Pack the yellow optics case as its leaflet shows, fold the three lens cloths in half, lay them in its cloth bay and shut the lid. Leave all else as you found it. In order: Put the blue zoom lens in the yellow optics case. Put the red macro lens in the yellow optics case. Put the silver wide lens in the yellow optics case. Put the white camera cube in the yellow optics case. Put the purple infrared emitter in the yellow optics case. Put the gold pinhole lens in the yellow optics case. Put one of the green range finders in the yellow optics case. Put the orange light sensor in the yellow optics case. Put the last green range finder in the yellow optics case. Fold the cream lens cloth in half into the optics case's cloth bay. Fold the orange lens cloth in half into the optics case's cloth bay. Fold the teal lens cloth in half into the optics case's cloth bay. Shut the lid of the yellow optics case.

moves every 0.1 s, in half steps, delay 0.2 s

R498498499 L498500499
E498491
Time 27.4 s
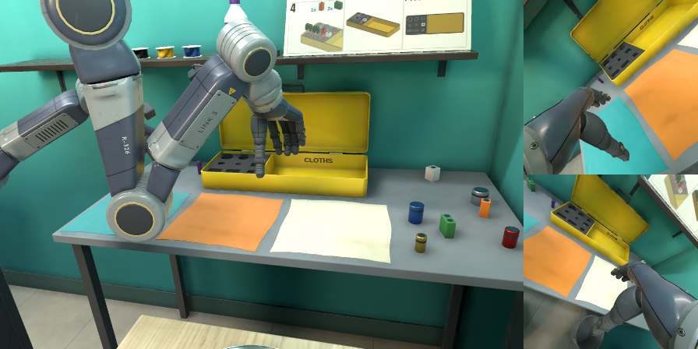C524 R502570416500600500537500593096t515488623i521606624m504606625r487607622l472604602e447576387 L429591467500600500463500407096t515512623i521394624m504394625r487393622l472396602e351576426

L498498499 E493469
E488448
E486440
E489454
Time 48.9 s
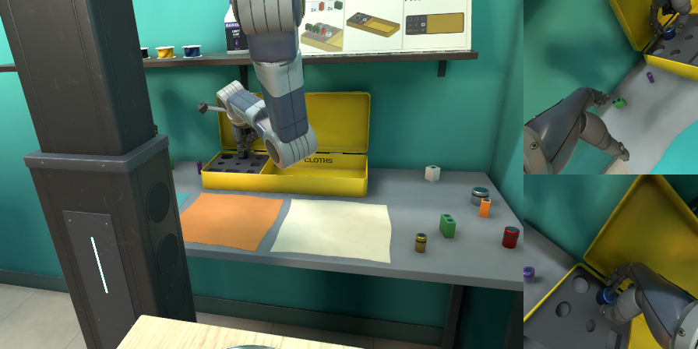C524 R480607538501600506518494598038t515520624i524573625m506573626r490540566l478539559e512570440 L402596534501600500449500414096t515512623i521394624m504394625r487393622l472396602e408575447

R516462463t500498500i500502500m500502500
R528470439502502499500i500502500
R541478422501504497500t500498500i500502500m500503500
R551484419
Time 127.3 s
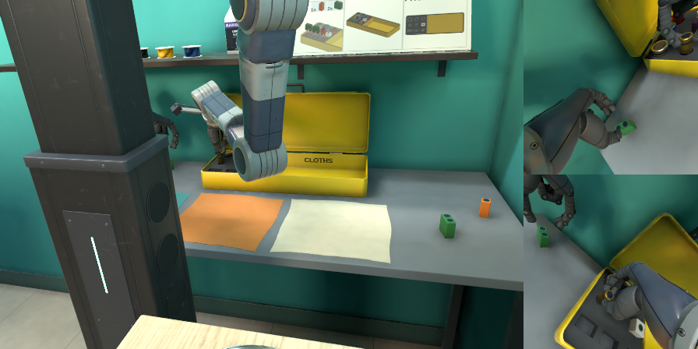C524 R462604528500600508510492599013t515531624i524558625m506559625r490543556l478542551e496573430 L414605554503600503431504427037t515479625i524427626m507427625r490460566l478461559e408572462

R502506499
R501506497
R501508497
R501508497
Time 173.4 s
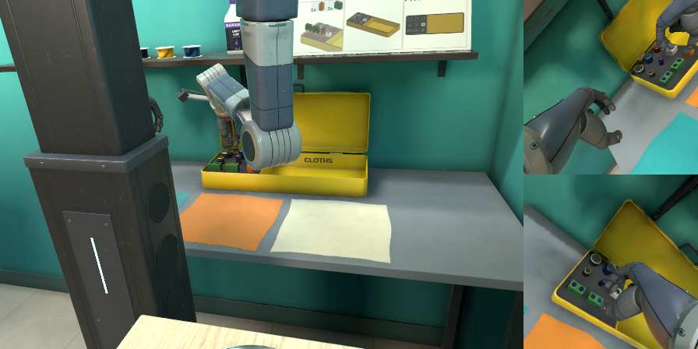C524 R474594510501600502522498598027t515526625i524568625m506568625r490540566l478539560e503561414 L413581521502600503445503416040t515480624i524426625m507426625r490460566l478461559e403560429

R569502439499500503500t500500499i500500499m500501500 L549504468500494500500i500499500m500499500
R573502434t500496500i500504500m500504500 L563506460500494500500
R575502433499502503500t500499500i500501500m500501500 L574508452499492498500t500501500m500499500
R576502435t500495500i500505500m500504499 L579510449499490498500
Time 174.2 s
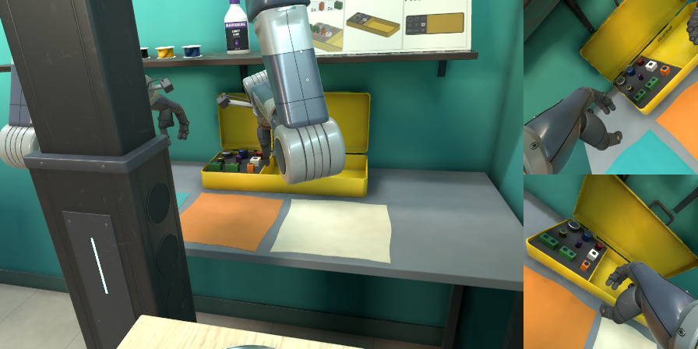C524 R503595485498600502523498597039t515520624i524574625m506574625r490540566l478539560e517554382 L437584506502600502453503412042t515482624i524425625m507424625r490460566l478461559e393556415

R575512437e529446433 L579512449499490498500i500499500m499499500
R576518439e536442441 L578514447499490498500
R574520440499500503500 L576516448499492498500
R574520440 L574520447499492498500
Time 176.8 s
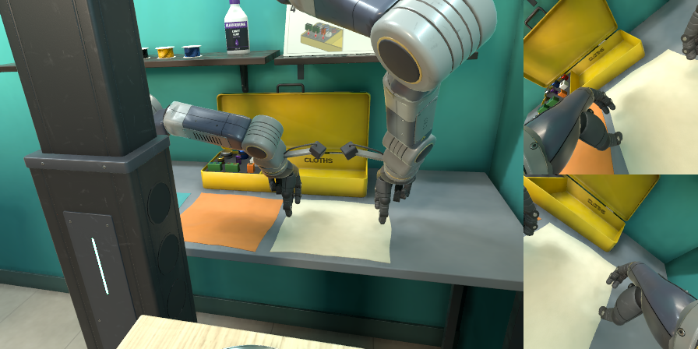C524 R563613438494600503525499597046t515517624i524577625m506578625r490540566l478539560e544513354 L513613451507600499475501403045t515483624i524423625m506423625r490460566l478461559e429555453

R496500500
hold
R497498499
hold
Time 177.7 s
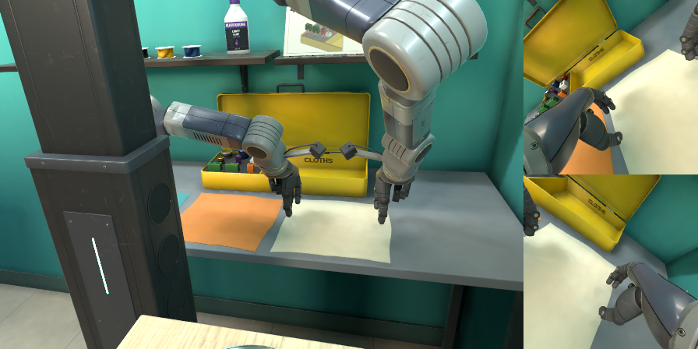C524 R563613438493600503525499597046t515517624i524577625m506578625r490540566l478539560e540517353 L513613451506600499475501403045t515483624i524423625m506423625r490460566l478461559e429555453

Re419564515
Re421562526
Re425560538 L500498500
Re428558547
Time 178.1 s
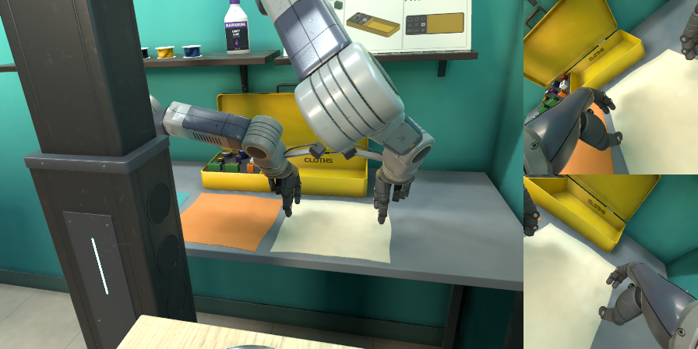C524 R562613438493600503525499597046t515517624i524577625m506578625r490540566l478539560e521531353 L513613451506600499475501403045t515483624i524423625m506423625r490460566l478461559e429555453

Re432554554
Re438550562
Re446546567
Re453542572
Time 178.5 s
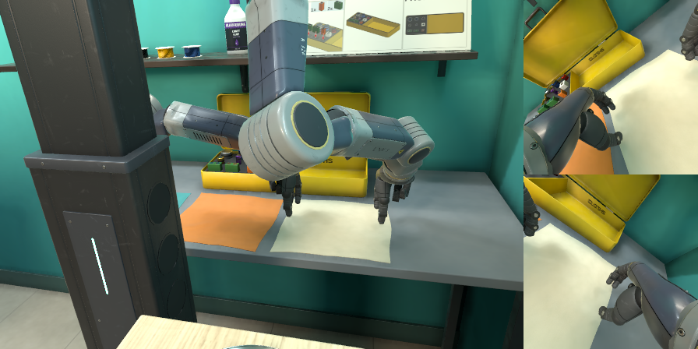C524 R562613438494600503525499597046t515517624i524577625m506578625r490540566l478539560e505543363 L513613451507600499475501403045t515483624i524423625m506423625r490460566l478461559e429555453

Re460536573
Re476522552
hold
hold
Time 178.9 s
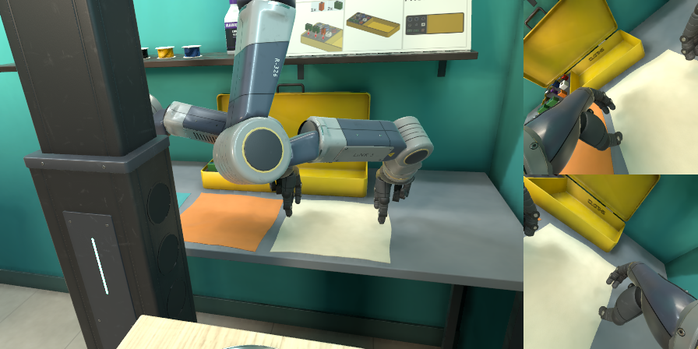C524 R562613439494600503525499597046t515517624i524577625m506578625r490540566l478539560e494553379 L513613451507600499475501403045t515483624i524423625m506423625r490460566l478461559e429555453

hold
R499504498 L497504499
R497510499 L497512499
R498518501 L497520499
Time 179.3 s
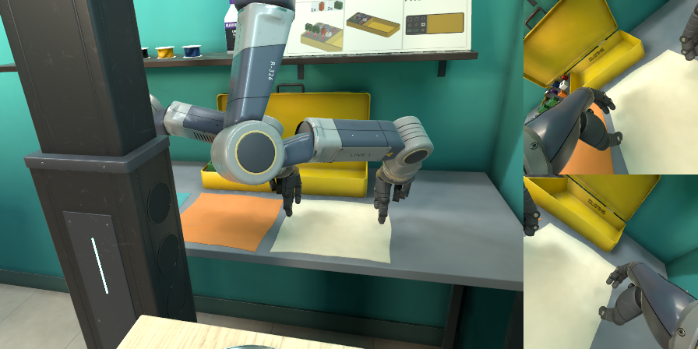C524 R563613439493600503525499597046t515517624i524577625m506578625r490540566l478539560e493553381 L513613451507600499475501403045t515483624i524423625m506423625r490460566l478461559e429555453

R500524500 L498526501
R500526500 L500528500
R499526498 L500526500
R499520498 L497520499501500497500
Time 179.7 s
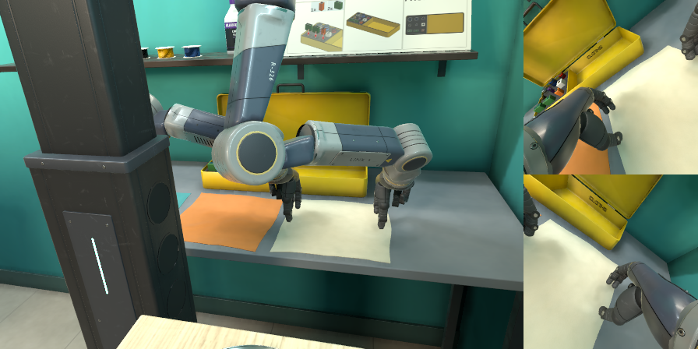C524 R563617439493600503525499597046t515517624i524577625m506578625r490540566l478539560e493554382 L513617451506600499475501403045t515483624i524423625m506423625r490460566l478461559e429555453

R499512498 L497512499
L497506499
hold
hold
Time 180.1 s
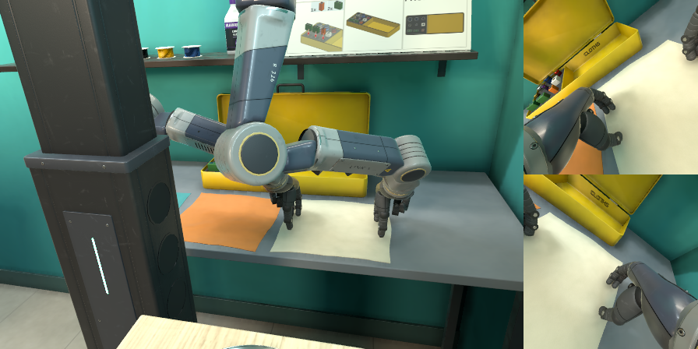C524 R563622438493600503525499597046t515517624i524577625m506578625r490540566l478539560e494555383 L513622451507600500475501403045t515483624i524423625m506423625r490460566l478461559e430555452

R497502499 Lt501501500m501500500
R497504499 L497502499
R497504499
Lm500499500
L499504498
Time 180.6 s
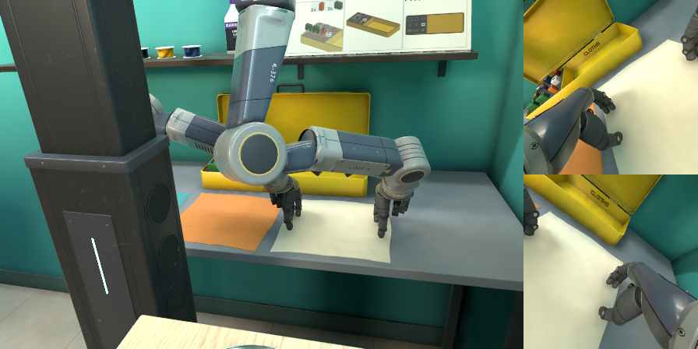C524 R563622439494600503525499597046t515516624i524577625m506577625r490540566l478539560e493554383 L513622451508600500475501403045t515483624i524423625m506423625r490460566l478461559e430555452

hold
R497506499m501500500
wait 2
R497504499
Rt501501500
Rm500500501
hold
Ri500499500 Lt501499500i499501500
Rt501515498i499493499m500494499r500500498l501501498 Lt501487498i499507499m500506499r500500499l501500499
Rt502528493i499486497m499487496r500500497l501500497 Lt502474494i499513498m500512497r500500497l501500497
Rt503535489i499483496m499482494r500500497l501500497 Lt503466490i499516496m499517495
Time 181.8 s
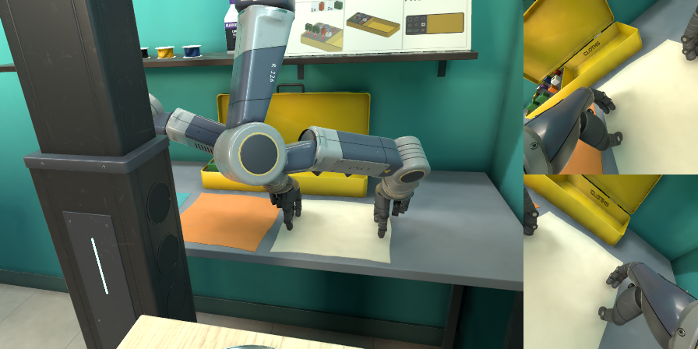C524 R563622439494600503525499597046t515516624i524577625m506577625r490540566l478539560e494555384 L513622451508600499475501403045t515483624i524423625m506423625r490460566l478461559e430555452

Rt503528489i499484496m499483495r500500497l501500497 Lt503471489i499516496m499517495r500500497l501500497
R499500498t501513496i499490498m500490498r500500497 Lt501486495m500511498r500500497l501500498
R497498499t499501502i500495500m500496501r500500497l500500498 Lt498525509i501490504m501491505r500500502l500500502
Rt500502501i499494500m500496500r500500497l500500498 Lr500500502l500500502
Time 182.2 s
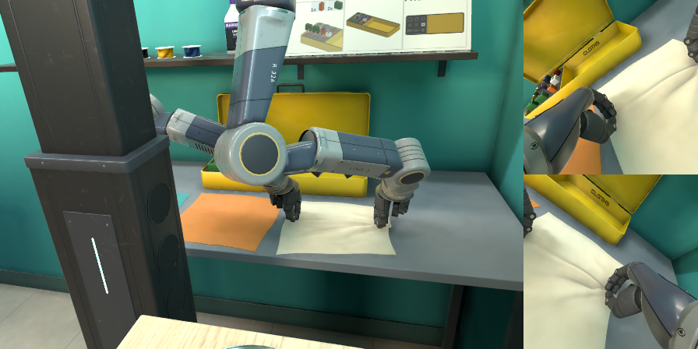C524 R563623439493600503525499597000t518548616i523561622m506561620r490540563l479539556e494555384 L513623451507600499475501403000t517451615i523441622m506439620r490460563l479461556e430555452

Rt500504499i499493499m500494499l500500498 Lr500500502
Rt500506498i499492498m500493498r500501497l500501498 Lt499510502m500494502r500500502l500500502
Rt500507498i499492498m500493498l500501498 Lt499508501m500495501
Lt499508501
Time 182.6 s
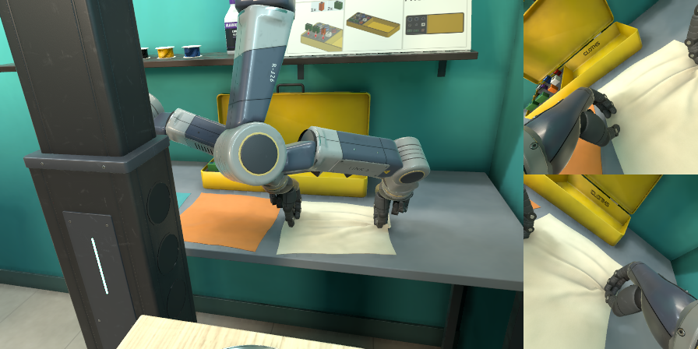C524 R563622439494600503525499597000t517547619i522559624m506559623r490540559l479539554e494555384 L513622451508600500475502403023t516470623i524432626m506433624r490460564l479461557e430555452

Rt499501500i500495499m500496499r500501499l500501499 Lt499504501i500502500m500499501
Rt499497502i500497500m500498500 Lt500497500i500503499m500502500
Rt498495503i500498500m500499500r499501499l500501499 L496500497t500492499i500505499m500504500r500500499l500500499
Rt498494503i500499500r499502500l500501500 Lt500496499i500501499m500501499
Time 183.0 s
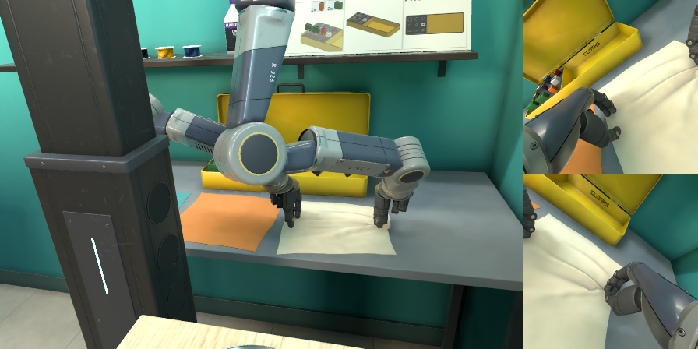C524 R563622439493600503525499597000t517547619i523558624m506557623r490541557l478541552e494555384 L513622451508600500475502403027t515473624i524431626m506431625r490460566l479461559e430555452

Rt499495502m500501501l500500501 L498498497t500505500i500494500m500495500r500499500l501500500
Rt499495502r500500502l501499502 L499498494t500514501i500489501m500491501r500500501l500500501
Rr500499503l501499503 L500498491t500514501i500490501m500491501
Rt499496501r500499504l501499503 L500498491m500495500
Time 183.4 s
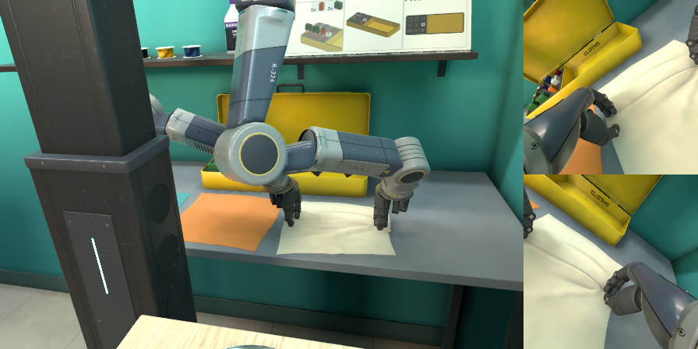C524 R563622439493600503525499597000t516542622i523558625m506557624r490543557l478542551e494555384 L513622451507600500475501403023t515470623i524433625m506431624r490460565l479461559e430555452

Rt499496501r500499503l500499503 L499498494501500502500m500497500
Ri501500500r500499503 L499500498
Rm500502501l500499502
Rr500500502
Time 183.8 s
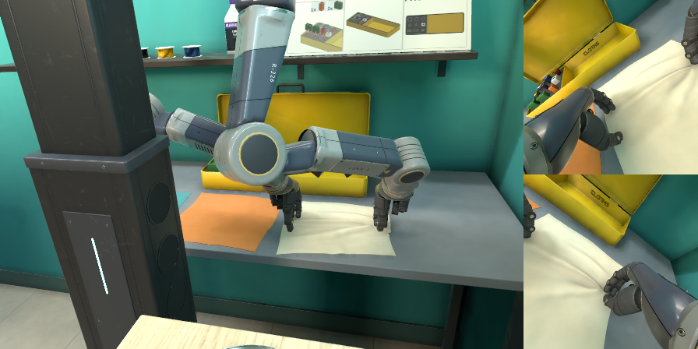C524 R563622439494600503525499597003t516539623i523557625m506557624r490541561l479540555e494555383 L513622449507600500475502403045t515483624i524423626m506423625r490460566l478461559e431554452

Ri500501501l501500502
Rt499497501r500500501
Rr500500501 L499502498
L499504498
L499506498
L498508501
hold
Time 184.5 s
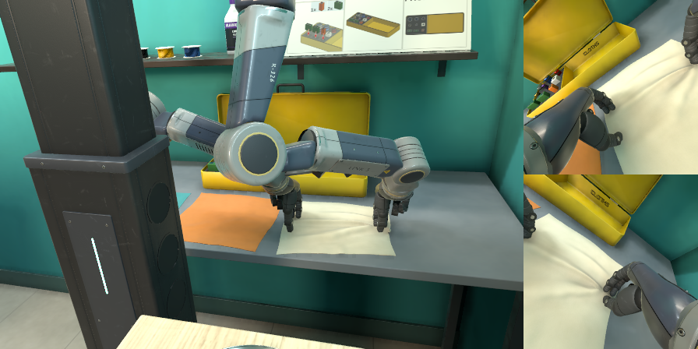C524 R563622439494600503525499597005t515538624i524558625m506557624r490541564l479539558e494555383 L513622449507600500475502403046t514484624i524423626m506422625r490460566l478461559e431554452

L497506499
Rr500500501 L497506499502500499500
hold
L497508499t502499501
hold
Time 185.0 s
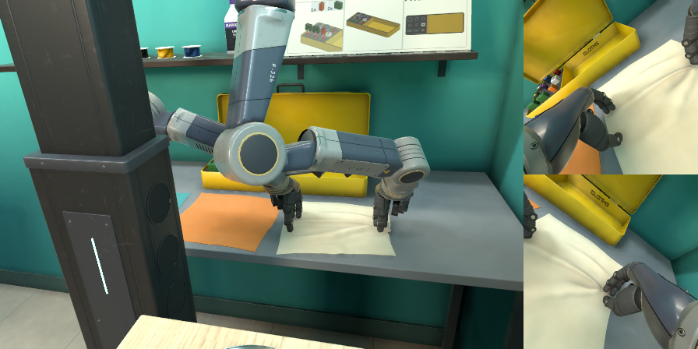C524 R563622439494600503525499597005t515538624i524558625m506557624r490541565l479539558e494555383 L513622449507600500475502403046t514484624i524423626m506423625r490460566l478461559e431554452

hold
Rt500504499i499497499m500498500 Lt502494500i500505500m500505500
R499506498t502516494i498491497m500493497r500500498l500500499 L497506499
Rt503528487i497485494m499487494r500500497l500500497 Lt501494500i500506500m500505500
Rt504531483i497483492m499485492 Li500506500m500505500
R498506497m499485492r500500497l501501498 L497506502t501494500i500506500m500505500
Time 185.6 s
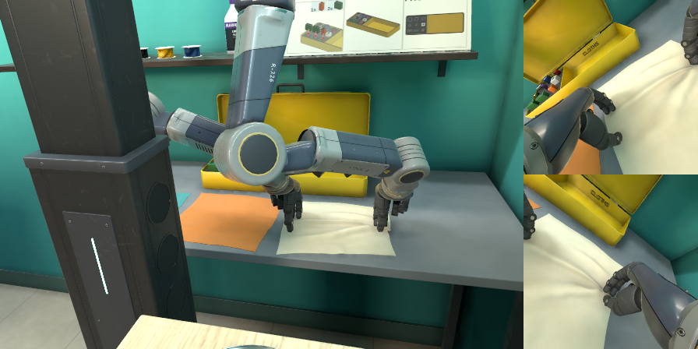C524 R563622439494600503525498597000t516541623i523556625m506556624r490541565l479539558e494555384 L513622449507600499475501403042t514483625i524427626m506426625r490460566l478461559e431554452

Rr500500497l501501498 Lt502499500i500506500m500505500
R497508499m500485492l500501498 L497504502i500506500m500505500
R497508499r500501497l500500498 Li500506500m500505500
Rl500500498 L498506501i500506500m500505500
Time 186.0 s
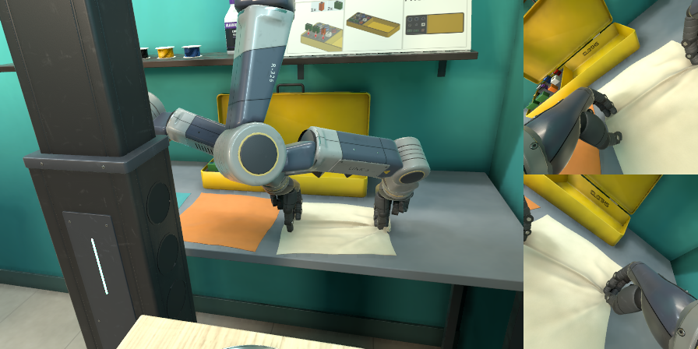C524 R563622439494600503525498597000t515546621i523554624m504554623r490541561l479540555e494555384 L513622449507600500475501403034t514482625i524434626m506431625r490460566l478461559e431554452

Rm504487493r500501497l500501498 Li500506500m500505500
Ri498489495 Li500507500m500506500
Rr500501498l500501499 Li500507500m500506500
Li500507499m500502499
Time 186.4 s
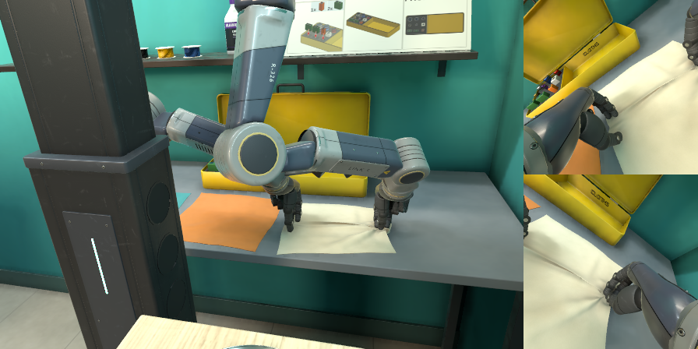C524 R563622439494600503525499597000t515546621i522550623m501553623r490542558l478541552e494555384 L513622449507600500475502403029t514483625i524441626m506437626r490460566l478461559e431554452

Ri498488494r500501499 L496508497i500508498
Lt501484497i498506497m499507497r500500499
Lt502471493i496510495m499513495r500500497l501500498
L497506502t504459486i495514493m499517492
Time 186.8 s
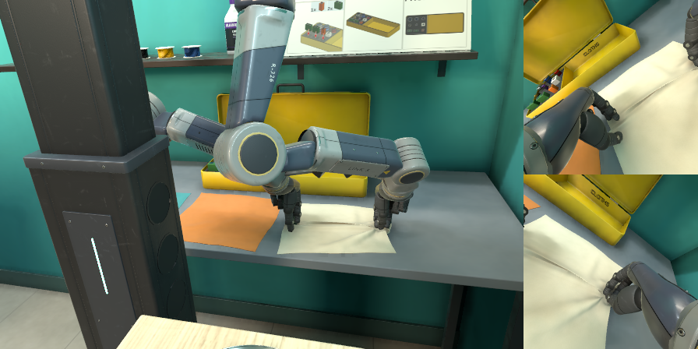C524 R563622439494600503525499597000t514547621i523551623m501553623r490542556l478542551e494555383 L513622449508600500475502403022t515482625i524450625m506439625r490460566l478461559e431554452

Lt503468487i496513494m499514493r500500497l501500497
Lt504471487i496515493m499509496r500500497
L498504501t503470486i494515492m499507498r500500497l500500498
Lt504469485m499507498r500500497l500500498
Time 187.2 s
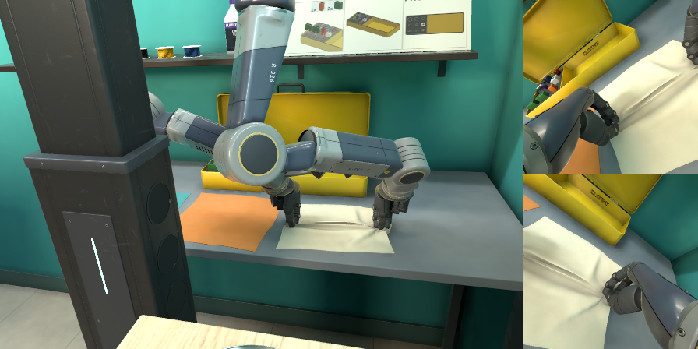C524 R563622439494600503525499597000t514547621i524550623m501553623r490543556l478542551e494555383 L513622449507600500475502403000t516467623i523455623m506455619r490460563l479461557e431554452

L497506502t504468485m499508497r500500497l500499498
L497506502t504468485m499508496l500499498
Lm499508496r500499498l500499498
Lt504468485m499509496l500499498
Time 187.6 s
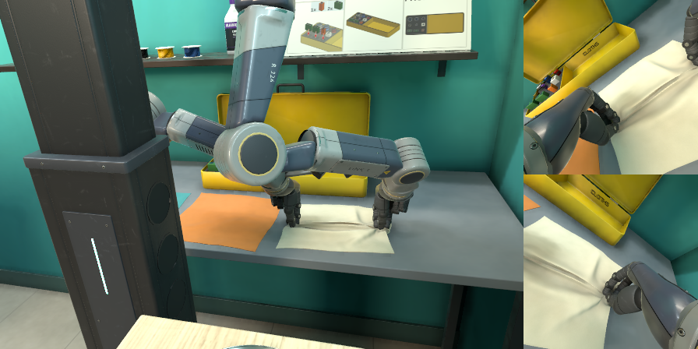C524 R563622439494600503525499597000t514547621i524550623m501553623r490543556l478542551e494555383 L513622449508600500475502403000t515465622i523455624m505458620r490460559l479460554e431554452

Ll500499498
Lm499510495r499499499
Rt505525486 Lt504467484
Lm499510494r500499499
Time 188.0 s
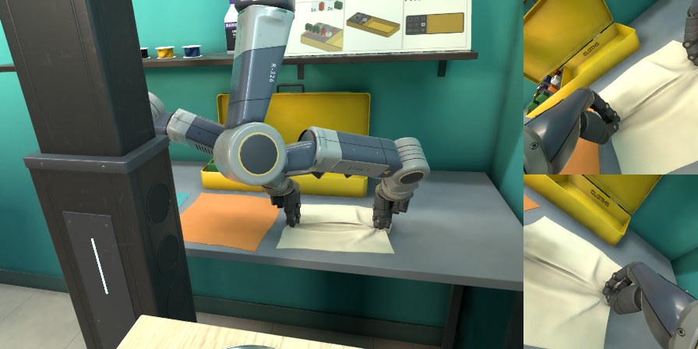C524 R563622439494600503525499597000t514548620i524550623m501553623r490543556l478542551e494555384 L513622449508600500475502403000t515464623i524455624m506458621r490459557l478459551e431554452

Lr500498499
L496508500
R497504499 L496506500
R498498501 L496500500
R498490501m504486493 L496492500
R497480499i496488495 L496482500m499511493
R497472499 L498472501
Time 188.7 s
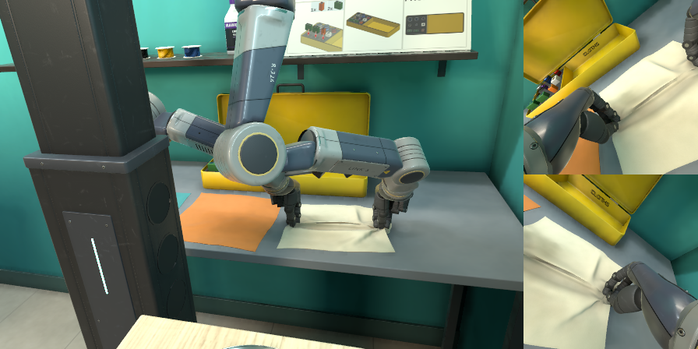C524 R563622439494600503525499597000t514548620i524551623m501553623r490543556l478542551e493555383 L513622449507600500475502403000t515463623i524454624m505458622r490457556l478458551e431554452

R497466499t504523487i496486494m501486492 L497468499
R499464498t504523486i497484492 L497466499
R499466498 L499466498
R500466500i498482492 L499466498
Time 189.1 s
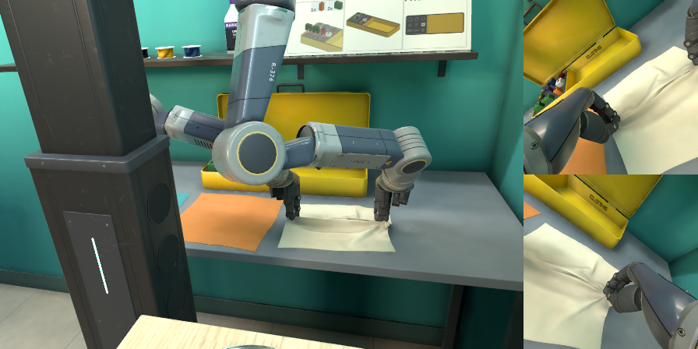C524 R563617439494600503525499597000t516550620i522554625m505552624r490543556l478542551e493554382 L513616449507600500475502403000t515463623i524454624m505458622r490457556l478458551e430555452

R497466499 L498466501
R497466499 L498466501
R499466498t503525485 L499466498
R499464498m498486492 L499466498
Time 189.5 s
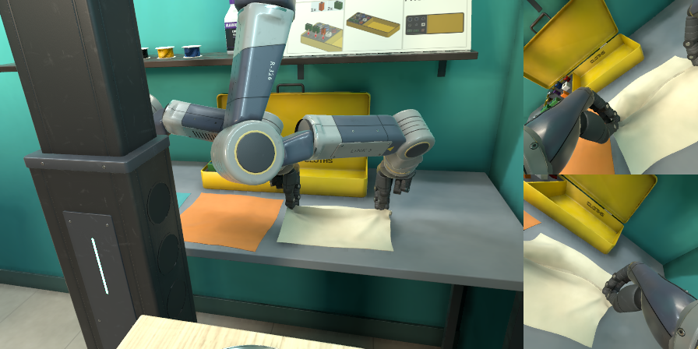C524 R563609439494600503525499597000t517550621i525551624m506552624r490543556l478542551e492553381 L513609450507600500475502403000t515463623i524454624m505458622r490457556l478458551e429555453

R497464499 L497466499
R497466499 L497466499
R498466501 L499466498
R498470501 L500470500
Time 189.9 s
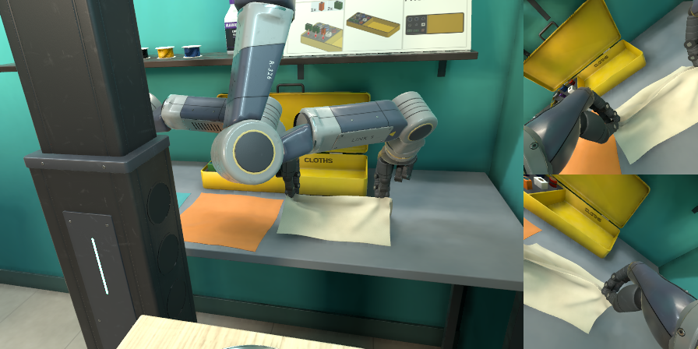C524 R563601438494600503525499597000t517549621i526551624m508552624r490543556l478542551e492553381 L513601449507600500475502403000t515463623i524454624m505458622r490457556l478458551e430555453

R497474499 L500476500
R497482499 L497482499498498501500
R497488499 L497488499
R499492498 L497494499
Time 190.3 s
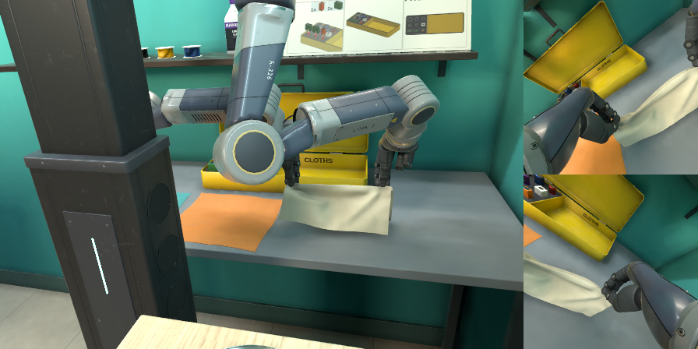C524 R563595439493600503525499597000t518549621i526551624m508552624r490543556l478542551e493553381 L513595449507600500475502403000t515463623i524454624m505458622r490457556l478458551e431554454

hold
hold
hold
hold
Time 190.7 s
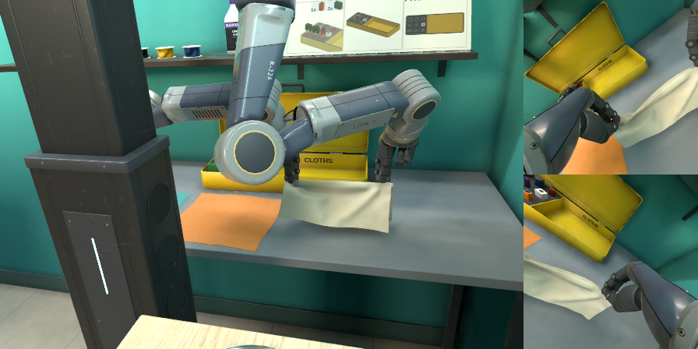C524 R563593438494600503525499597000t518549621i526551624m508552624r490543556l478542551e493554381 L513593449507600499475501403000t515463623i524454624m505458622r490457556l478458551e431554454

hold
hold
hold
hold
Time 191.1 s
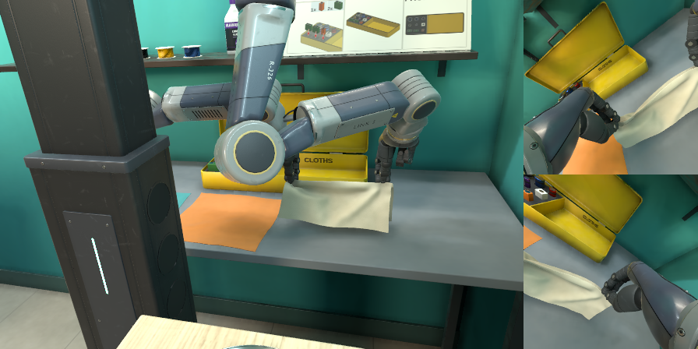C524 R563593438493600503525499597000t518549621i526551624m508552624r490543556l478542551e493554381 L513593449507600500475501403000t515463623i524454624m505458622r490457556l478458551e431554454

R498500501502500499500
hold
R497498499
hold
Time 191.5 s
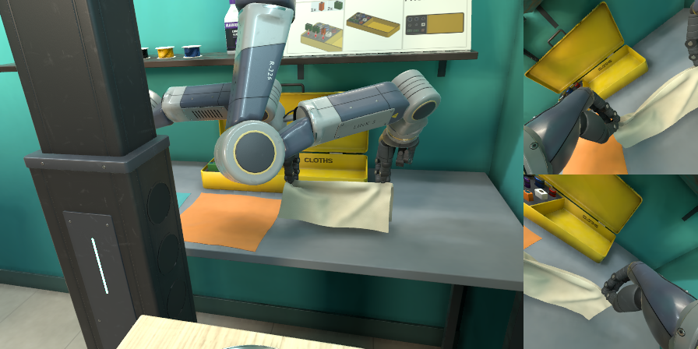C524 R563593439494600503525498597000t518549621i526551624m508552624r490543556l478542551e493554381 L513593449507600500475501403000t515463623i524454624m505458622r490457556l478458551e431554454

hold
Rm497485492
hold
hold
hold
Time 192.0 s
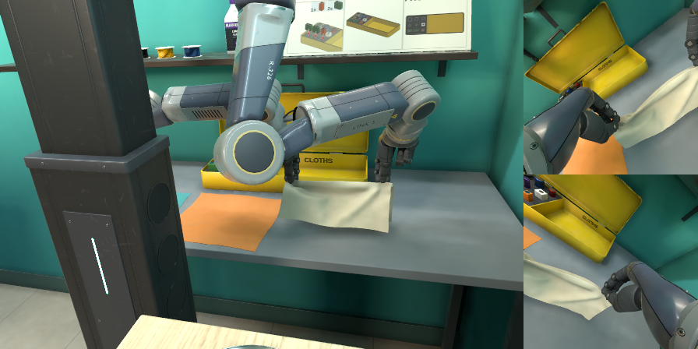C524 R563593439494600504525498597000t517549621i526551624m507551624r490543556l478542551e493554381 L513593449507600500475501403000t515463623i524454624m505458622r490457556l478458551e431554454

Rt504521487
hold
hold
hold
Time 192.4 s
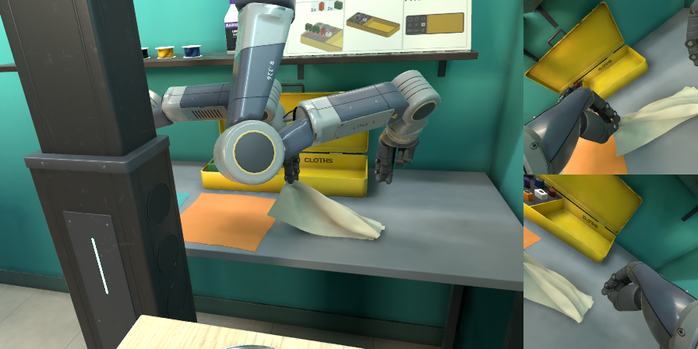C524 R563593439494600504525498597000t516554619i525550624m505546621r490543556l478542551e493554381 L513593449507600500475501403000t515463623i524454624m505458622r490457556l478458551e431554454

hold
Rt502511493i496491496m500499499r499501498l500501498
Rt500504497i497495498m500502501
Rt499496501i498498501m500506504r500501498
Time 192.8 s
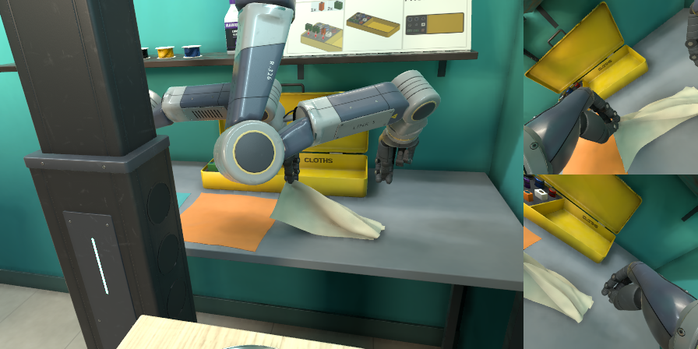C524 R563593439494600504525498597000t516557618i525549623m505542619r490543556l478542551e493554381 L513593449507600500475501403000t515463623i524454624m505458622r490457556l478458551e431554454

Rt498489504i500502502m501510506r500501498l500501499
Rt498488504m500510506r500500501l500499501
R496500497t497488503i501502501m500511506r500500502l500499501
R495504496t497483503i501506501m500517506r500499503l501498504
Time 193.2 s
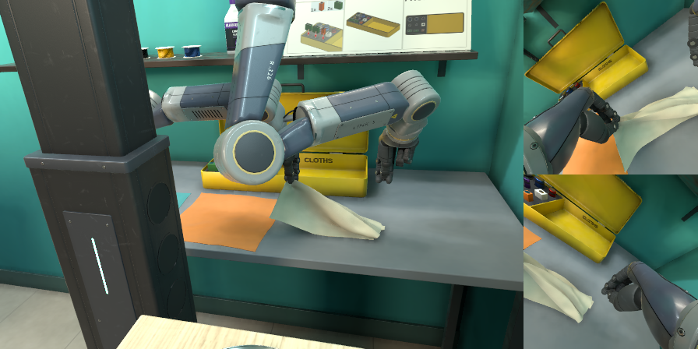C524 R563593439494600504525498597000t516554618i525552626m505542619r490544553l478543549e493554381 L513593449507600500475501403000t515463623i524454624m505458622r490457556l478458551e431554454

R496508493t496475504i501512502m500524507r500498506l502497507
R495514491t496472504i501515501m499522506r500498507l501497508
R493518488t498483502i501514501m500514502
R491522484501500502500i499508500l500500503
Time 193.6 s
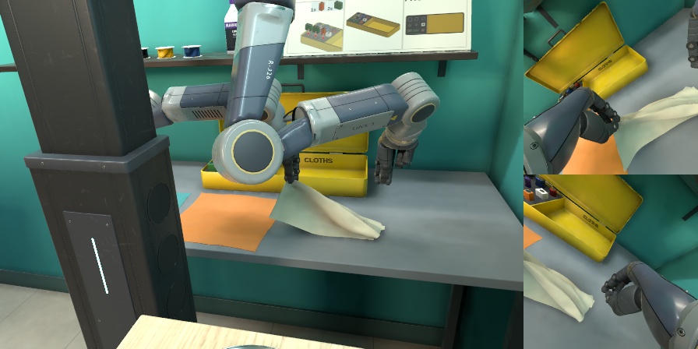C524 R562594438494600504525498597000t515541621i526558627m505555623r490542557l478540553e492553380 L513593449507600500475501403000t515463623i524454624m505458622r490457556l478458551e431554454

R490526483t501498501i498502499r500500502
R490528483502500499500t501500501m501501500r500500502
R492528482i499499499r500500502
R490526483i499499499
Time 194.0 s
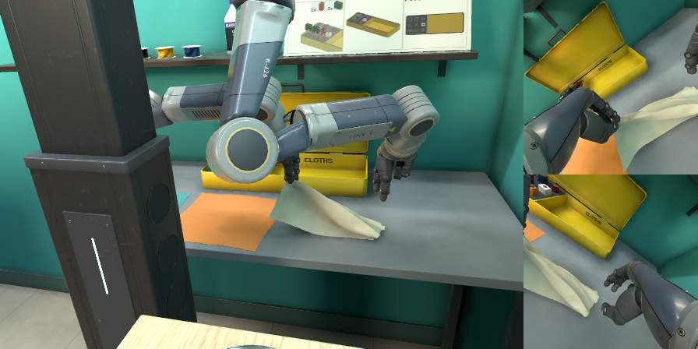C524 R561599435493600504525498597030t513524623i526570628m505569625r490541563l478539559e490552378 L513593449507600500475501403000t515463623i524454624m505458622r490457556l478458551e431554454

R490526483501502502500r500499501
R492522486t501501501r500499501
R493518488i499500499
R495512491502500499500r500500501
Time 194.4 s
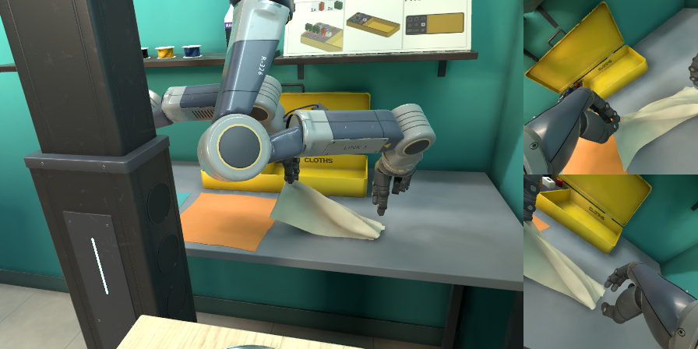C524 R559606431493600505526497597029t514525623i524568626m506569625r490541565l478539559e488550376 L513593449507600500475501403000t515463623i524454624m505458622r490457556l478458551e431554454

R496506493
R496502497
hold
hold
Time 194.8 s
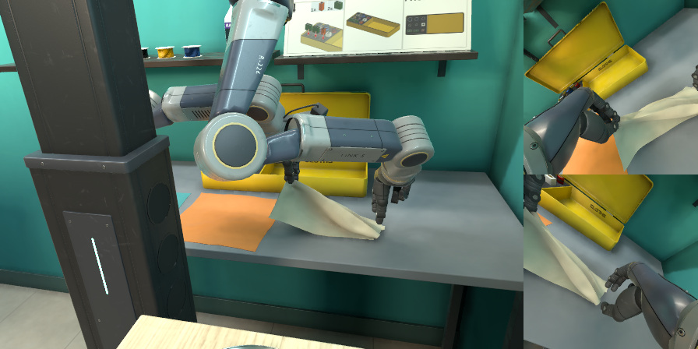C524 R559609429493600506526496596028t514526624i523568625m506569625r490540566l478539559e487550376 L513593449507600500475501403000t515463623i524454624m505458622r490457556l478458551e431554454

R497500499
R496502500500502500500
R492508502502504499500
R489512501503504498500
R488514500503506498500
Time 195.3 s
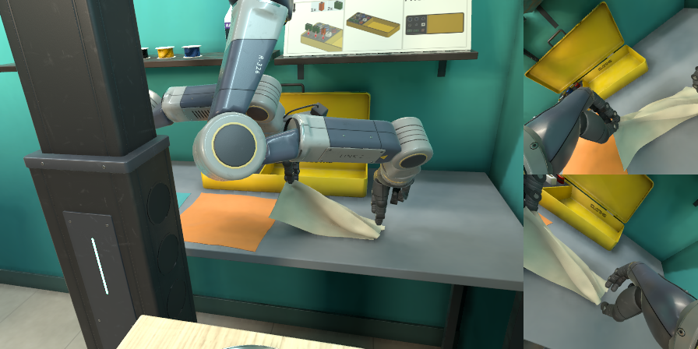C524 R558610429493600506527496596028t514526624i523568625m506569625r490540566l478539559e486549376 L513593449507600500475501403000t515463623i524454624m505458622r490457556l478458551e431554454

R488516502502506499500
R488518502502504499500
R491520500
R495520498
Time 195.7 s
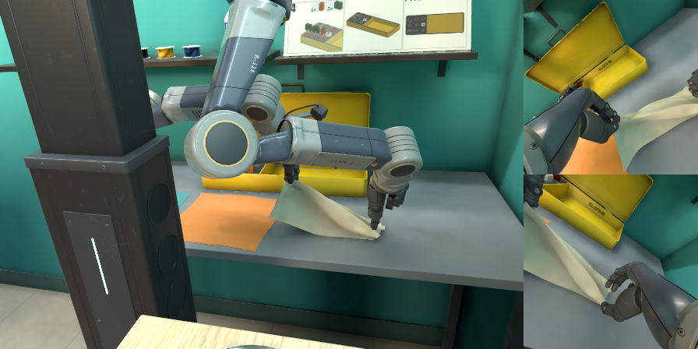C524 R556613430494600508530494595028t514526624i523568625m506569625r490540566l478539559e484548375 L513593449507600500475501403000t515463623i524454624m505458622r490457556l478458551e431554454

R496520500
R497518502
R496514500500502500500
R496510500
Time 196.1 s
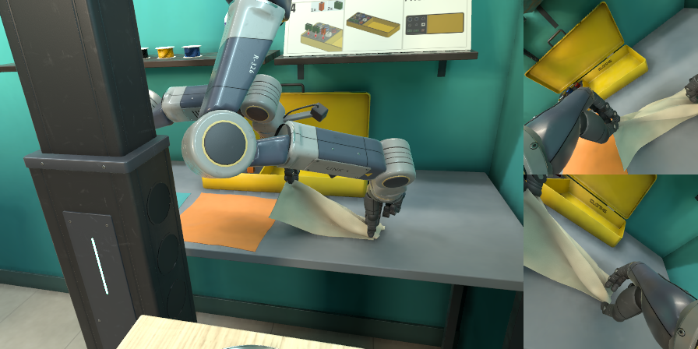C524 R555618430495599509531493595028t514526624i523568625m506569625r490540566l478539559e483548376 L513593449507600500475501403000t515463623i524454624m505458622r490457556l478458551e431554454

R497506499
hold
R499500498
hold
